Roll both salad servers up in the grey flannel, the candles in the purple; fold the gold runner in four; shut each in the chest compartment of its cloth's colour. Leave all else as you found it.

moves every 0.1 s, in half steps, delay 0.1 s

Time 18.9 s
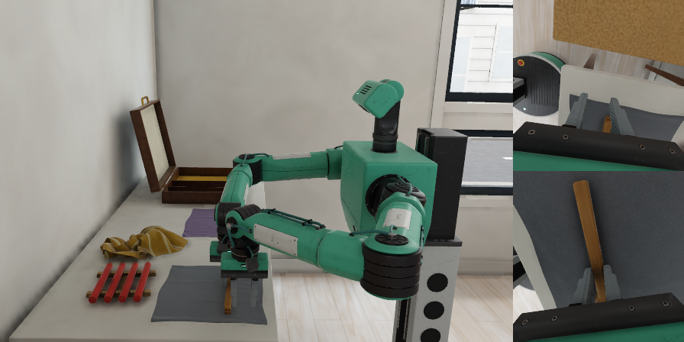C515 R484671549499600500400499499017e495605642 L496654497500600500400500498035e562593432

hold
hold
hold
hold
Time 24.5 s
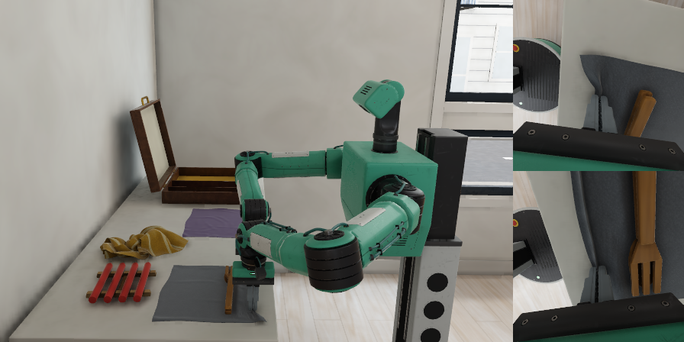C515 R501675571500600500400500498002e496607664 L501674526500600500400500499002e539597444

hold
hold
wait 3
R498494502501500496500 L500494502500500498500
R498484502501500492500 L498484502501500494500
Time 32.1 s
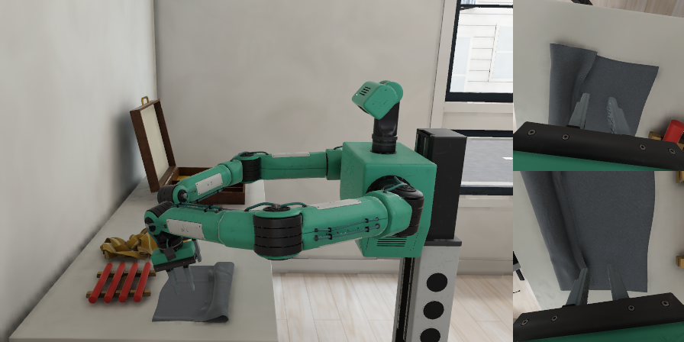C515 R454663570525597500403525498029e495604647 L454662526524597501403524499029e514593469

R456518503498502527500 L453518499498500527500
R460522502500500526500 L458520501498500527500e497504505
R468528503499500522500 L466526501499500520500e495508507
R478532501500500514500 L474530502500500514500e495516507
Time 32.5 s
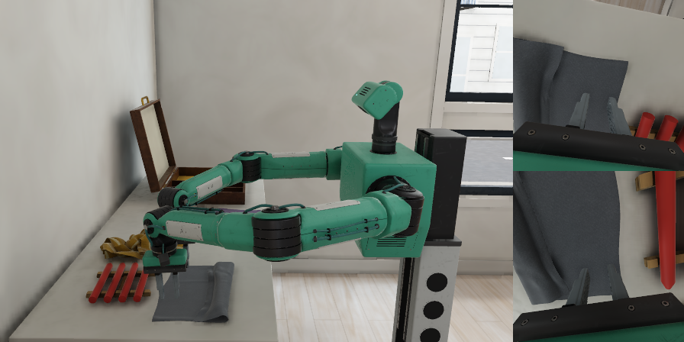C515 R444668570505600500400505499029e495603647 L444667526506600500400506499029e513594469

R486530502499500508500 L484530501500500510500e491516509
R494520501499500506500 L492522501
R498510502 L500510502
L502500502
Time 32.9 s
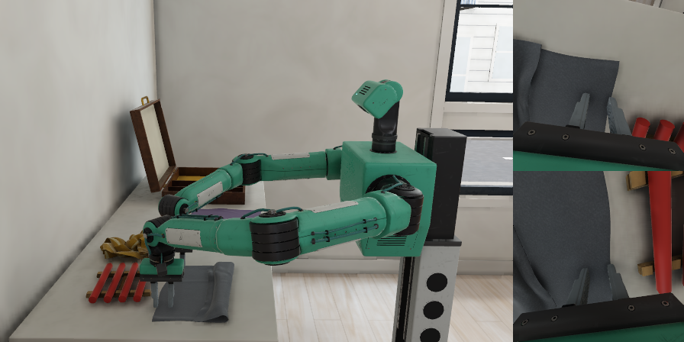C515 R441674570499600500400499499029e495606647 L440673525500600500400500499029e513597470

hold
hold
hold
R503500504 L502500502
R503504504 L502504502
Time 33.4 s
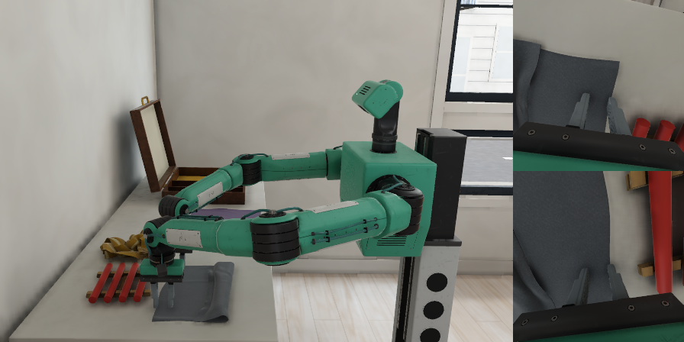C515 R441674570499600500400499499029e495606647 L440673525500600500400500499029e513597470

R502504502 L502504502
R502504502 L502504502
R502504502 L502504502
R502506502 L502506502
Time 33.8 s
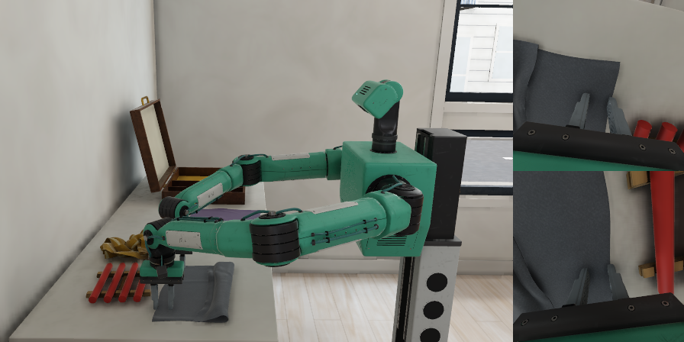C515 R441675570499600500400499499029e495606647 L440675525500600500400500499029e513598470

hold
R502506502500500498495 L502506502500500500495
R504506501 L504506501
R506504501500500500495 L506506501500500500494
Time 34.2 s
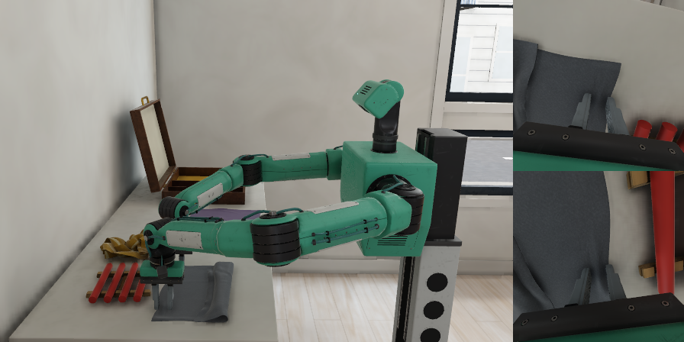C515 R441675570500600500400500499024e495607646 L440675525500600500400500499024e513598470

R509504503 L507506503
R509506503500500500494 L509506503500500500496
R509504503
R506504501500500498496 L508504501500500500495
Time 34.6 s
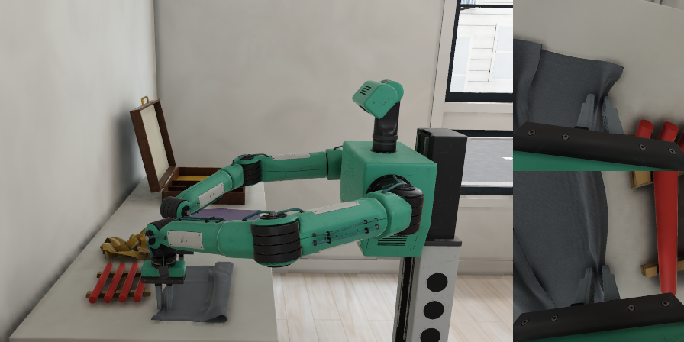C515 R442675570499600500400499499013e495607647 L441675526500600500400500499014e513598470

R506504501 L508504501
R508504501500500500497 L508506501500500500497
R509504503 L508506501
R509504503 L508504501
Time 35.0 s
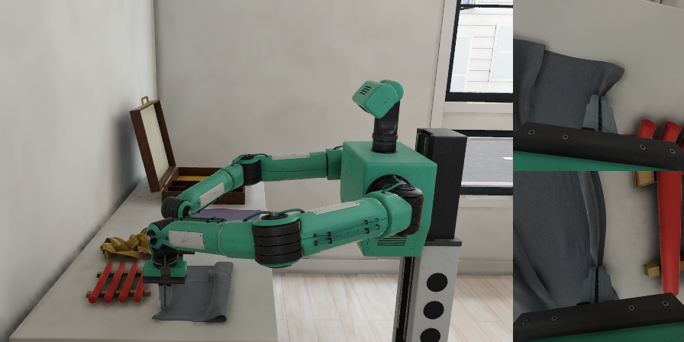C515 R443675570499600500400499499003e495606648 L442675526499600500400499499003e513598469

R508504501 L508504501
L508506499
R506506501
hold
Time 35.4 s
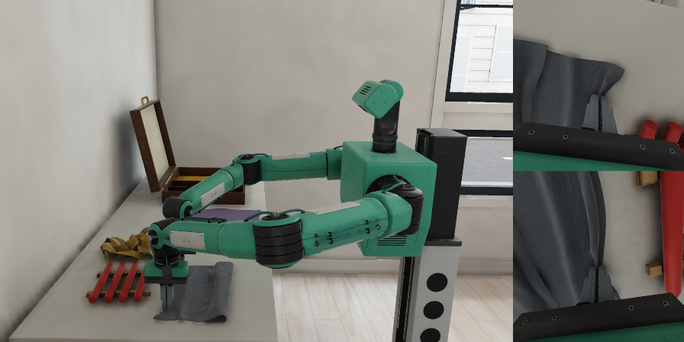C515 R444675570499600500400499499003e495606648 L443675526499600500400499499003e514598468

R504504501 L504506501
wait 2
R506494501500500500500 L508494501498500500500
R509482503498500502500 L512482500498500502500
R512466502499500506495 L516466501499500506500
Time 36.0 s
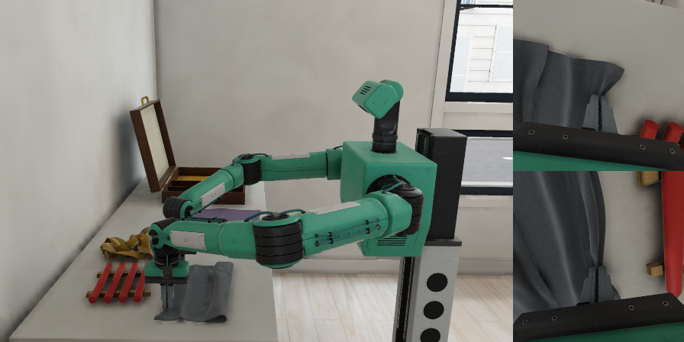C515 R444675570499600500400499499002e495606649 L443674526499600500400499499003e514597468

R517456503500500510500 L521454503500500510500
R523452502500500514500 L525452502500500514500
R527454502500500514500 L529456502500500514500
R531460501500500514500 L531460501500500514500
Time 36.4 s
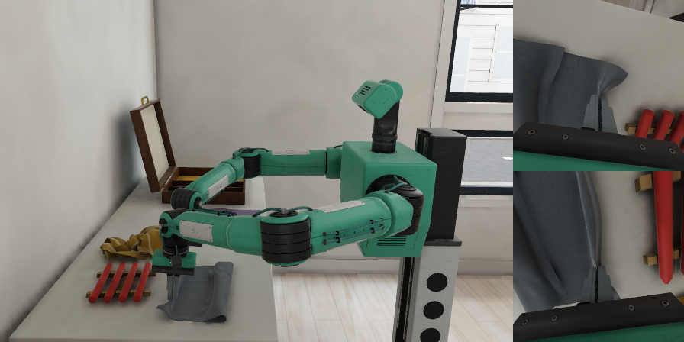C515 R447666570492600500400492499002e494601654 L447666526492600499400492499003e519593462

R535466501499500516500 L535466503499500516500
R537476502499500516500 L537474504499500516500
R541484504501500516500 L541484504500500514500e527488476
R543488503501500516500 L543490501500500514500
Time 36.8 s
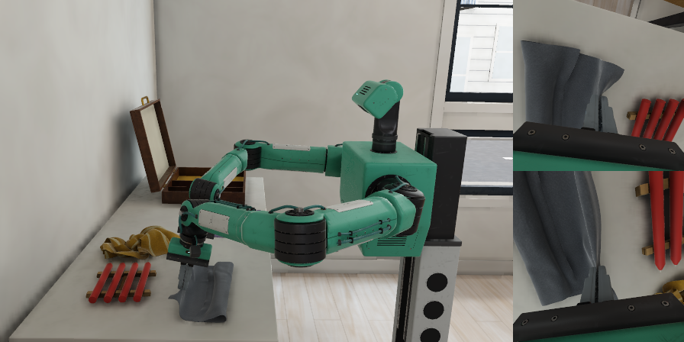C515 R454659570480598499402480499002e495595659 L455659526479598499402479499003e525590456

R547492501501500516500 L547492501501500516500
R549492500501500516500 L547492503501500516500
R549494502501500516500 L547494503499500516500
R545498503499500516500 L547498503499500516500
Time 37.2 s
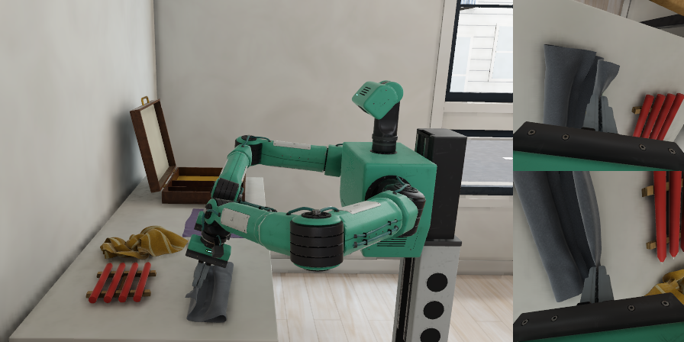C515 R464658570467595499405467498002e495591662 L464657526468595499405468499003e532590449

R543504503499500516500 L545504503501500516500
R543510503501500516500 L543510503500500514500
R543514501501500516500 L541514502498500514500
R538516500500502514500 L539518502498502514500
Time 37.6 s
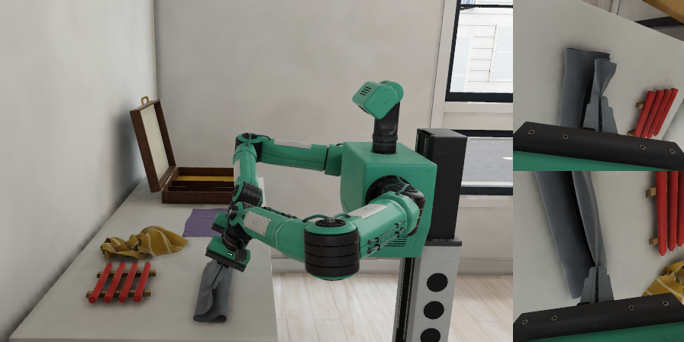C515 R474658571456590499410456498002e496590663 L474658526456590499410456499003e538592444

R533516501500502512500 L533518503500502512500
R525516502502500510500 L525514502500500510500
R519512503501500506500 L518512501499500506500e504504497
R511506502499500504500 L511506502
